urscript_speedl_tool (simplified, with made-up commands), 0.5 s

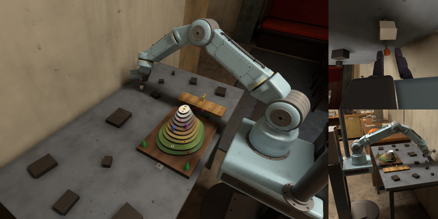R -92 607 991, -13 86 49, -97 -1 -23, 24. Base. Camera 1445, 3 64 77, 100 -5 0

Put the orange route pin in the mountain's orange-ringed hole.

speedl(in_tool([0.000, 0.000, 0.000, 0.00, 0.00, 0.00]), a=5)
rq_move(252)
set_base([0.000, 0.000, 0.000])
